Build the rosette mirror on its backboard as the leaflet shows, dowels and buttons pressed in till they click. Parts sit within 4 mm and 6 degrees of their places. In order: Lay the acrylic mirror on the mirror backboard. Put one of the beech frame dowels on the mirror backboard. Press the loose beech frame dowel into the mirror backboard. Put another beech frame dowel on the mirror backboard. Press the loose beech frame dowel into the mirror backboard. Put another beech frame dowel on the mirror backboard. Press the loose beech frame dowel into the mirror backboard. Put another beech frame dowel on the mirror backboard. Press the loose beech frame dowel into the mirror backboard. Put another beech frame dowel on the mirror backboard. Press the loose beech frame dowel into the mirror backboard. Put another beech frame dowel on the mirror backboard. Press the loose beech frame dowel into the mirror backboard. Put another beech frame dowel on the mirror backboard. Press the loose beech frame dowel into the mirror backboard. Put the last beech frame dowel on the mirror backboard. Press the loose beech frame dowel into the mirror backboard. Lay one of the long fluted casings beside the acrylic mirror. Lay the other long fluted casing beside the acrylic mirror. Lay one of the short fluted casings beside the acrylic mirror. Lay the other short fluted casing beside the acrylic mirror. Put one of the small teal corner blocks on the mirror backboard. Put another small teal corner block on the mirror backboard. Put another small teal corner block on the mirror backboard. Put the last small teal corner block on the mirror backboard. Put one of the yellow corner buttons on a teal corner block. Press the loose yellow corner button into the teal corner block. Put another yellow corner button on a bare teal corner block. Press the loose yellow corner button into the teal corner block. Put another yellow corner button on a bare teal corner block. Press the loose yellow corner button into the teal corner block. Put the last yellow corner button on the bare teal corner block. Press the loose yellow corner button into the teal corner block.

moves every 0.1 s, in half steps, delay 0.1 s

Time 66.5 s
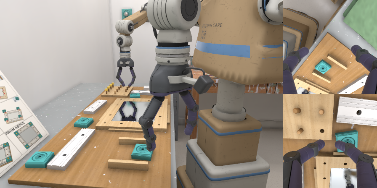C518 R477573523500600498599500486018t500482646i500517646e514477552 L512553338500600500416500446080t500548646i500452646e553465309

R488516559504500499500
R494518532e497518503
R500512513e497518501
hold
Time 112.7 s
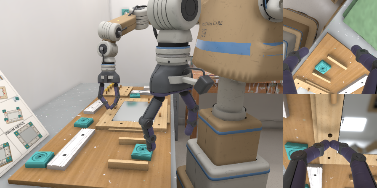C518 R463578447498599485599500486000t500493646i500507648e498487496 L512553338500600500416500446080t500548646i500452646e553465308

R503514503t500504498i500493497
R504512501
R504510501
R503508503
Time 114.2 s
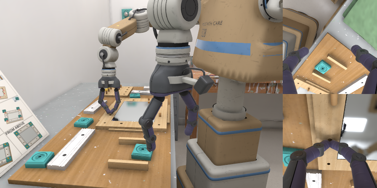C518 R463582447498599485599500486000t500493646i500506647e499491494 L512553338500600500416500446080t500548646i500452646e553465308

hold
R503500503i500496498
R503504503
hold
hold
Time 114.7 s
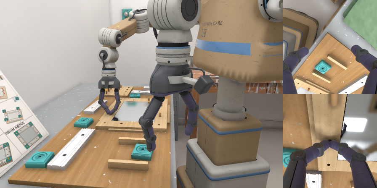C518 R463583447498599485599500486000t500493646i500506646e499491494 L512553338500600500416500446080t500548646i500452646e553465308

hold
R503500503
R503502503
hold
Rt500505497i500491495
Rt500509495i500485492
Rt500506497i500489495
Rt500501499i500498499
hold
R503498503t500500499
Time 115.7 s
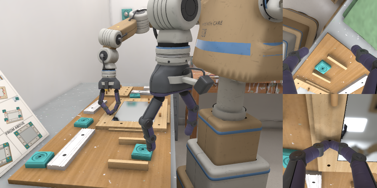C518 R463584447498599485599500486000t500493645i500506646e499491494 L512553338500600500416500446080t500548646i500452646e553465309

R503488503t500503499i500494498
R503474503t500508497i500488494
R501458503t500511496i500485493
R503450503i500485493
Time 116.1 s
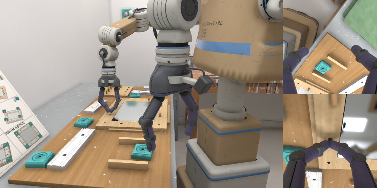C518 R463580447498599485599500486000t500493645i500505646e499490495 L512553338500600500416500446080t500548646i500452646e553465308

R503456503t500510496
R503470503t500510496
R503482503
Ri500484492
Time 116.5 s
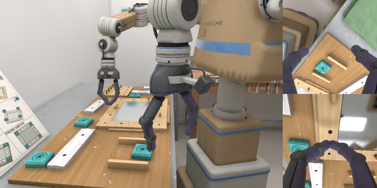C518 R463572447497599485599500486000t500494645i500505646e498485497 L512553338500600501416500446080t500548646i500452646e553465308

Rt500504498i500493497
Rt500502499i500496498
Rt500501500i500497499
Rt500493503i500507503
Rt500472507i500529507
Rt500450506i500553505
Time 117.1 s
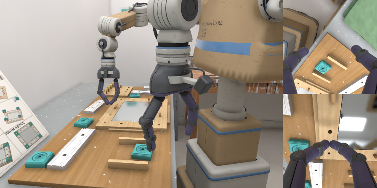C518 R463572447498599485599500486002t500490647i500509648e498484497 L512553338500600500416500446080t500548646i500452646e553465308

Rt500443498i500553500
Rt500460494i500539496
Rt500478493i500525493
hold
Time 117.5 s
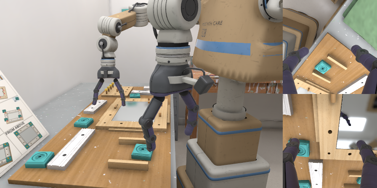C518 R463572447498599485599500486118t500430648i500564651e498484497 L512553338500600500416500446080t500548646i500452646e553465308

hold
hold
R504494514t500505500i500495499
R508490530497500501500t500514500i500488499
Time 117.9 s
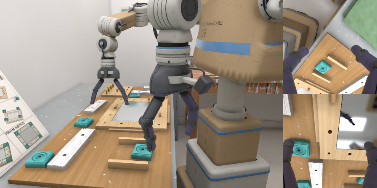C518 R464572448498599486599500486126t500426646i500573647e498484498 L512553338500600501416500446080t500548646i500452646e553465308

R511492552493498502500i500489500
R514496569491498501500t500510500i500489500e498496587
R514504576492498500500t500507500i500488500e506496583
R514512571494498500500i500488500e511508574
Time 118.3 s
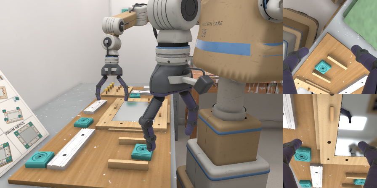C518 R466572461496598480599501487100t500441646i500558647e498483516 L512553338500600501416500446080t500548646i500452646e553465308

R512522550496498499500t500505500i500489500e511516547
R507524523t500506500i500488497
R503514509t500507500i500488494
Rt500508500i500487488
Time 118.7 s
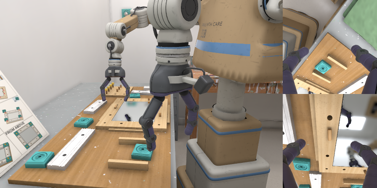C518 R467576468497598479599500488078t500448646i500542644e499486523 L512553338500600500416500446080t500548646i500452646e553465308

Rt500508498i500488486
Rt500508496i500489490
Rt500508492i500490495
Rt500509490i500491499
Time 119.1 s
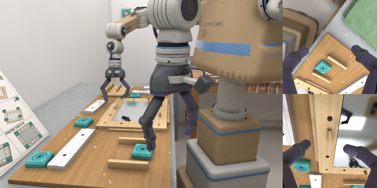C518 R467576468497598479599500488056t500457643i500530631e499486523 L512553338500600500416500446080t500548646i500452646e553465308

R503498499t500512488i500494499
Rt500510491i500494499
Rt500508495i500496500
R502496501t500505498
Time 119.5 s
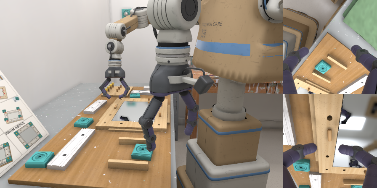C518 R467576468497598479599500488034t500471631i500522630e499486522 L512553338500600500416500446080t500548646i500452646e553465308

Rt500505500
Rt500507500i500499500
R501498503497500501500t500505500i500497499
R503498503t500504500i500499500
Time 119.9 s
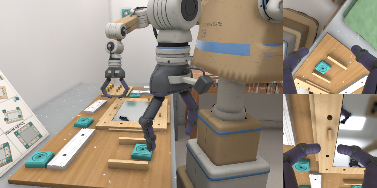C518 R467576467497598479599500488025t500478630i500519631e499486522 L512553338500600500416500446080t500548646i500452646e553465308

Rt500500499i500497499
Rt500502498i500494497
Rt500501500i500501500
hold
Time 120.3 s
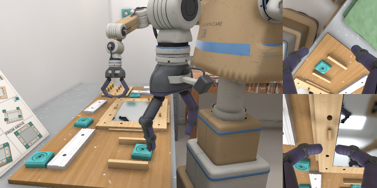C518 R467576468497597478599500488019t500480629i500515629e500486523 L512553338500600500416500446080t500548646i500452646e553465308

hold
R502502501500498500500
R501510498
R501520496
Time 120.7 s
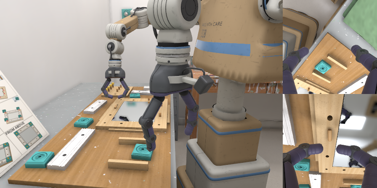C518 R467578467497597478599500488021t500481630i500519630e499487523 L512553338500600500416500446080t500548646i500452646e553465308

R501528498503500499500
R503532499
R502530501
R503522503
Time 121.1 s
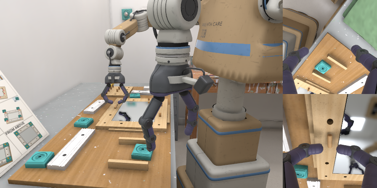C518 R467584467498598479599499488022t500481630i500519630e499490520 L512553338500600500416500446080t500548646i500452646e553465308

R503514503
hold
R502500501
hold
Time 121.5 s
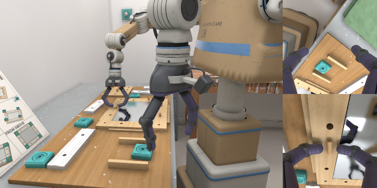C518 R467587467498598479599500488022t500481630i500519630e499492519 L512553338500600500416500446080t500548646i500452646e553465308

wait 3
R503500503
hold
R502500501
R502500501
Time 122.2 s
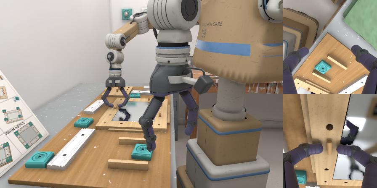C518 R467587467498598479599500488022t500481630i500519630e499493519 L512553338500600500416500446080t500548646i500452646e553465308

hold
hold
R501500503
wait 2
Rt500504501i500496501
hold
Ri500496501
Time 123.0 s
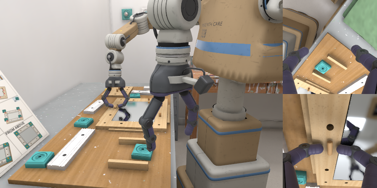C518 R467588467498598479599500488018t500483630i500517630e499493519 L512553338500600500416500446080t500548646i500452646e553465309

R504500501t500503500i500495500
Rt500503500i500495500
Ri500495500
Rt500503500i500495500
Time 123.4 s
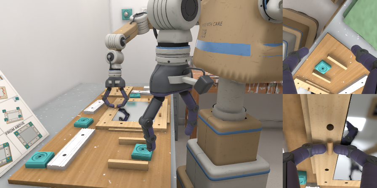C518 R467588467498598479599500488008t500487630i500512630e499493519 L512553338500600500416500446080t500548646i500452646e553465309

Rt500503500i500500501
Rt500500499i500498499
Rt500501498i500495497
Rt500503498i500493496
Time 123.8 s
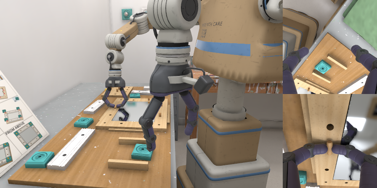C518 R467588467498598479599500488006t500488630i500511630e499493519 L512553338500600500416500446080t500548646i500452646e553465309

hold
Rt500504498i500493497
hold
hold
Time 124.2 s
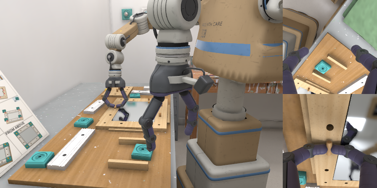C518 R467588467498598479599500488004t500488629i500509629e499493519 L512553338500600500416500446080t500548646i500452646e553465308

R501490503t500502500i500497499
R501482503t500501500i500498499
R502480501
R504480501t500502499
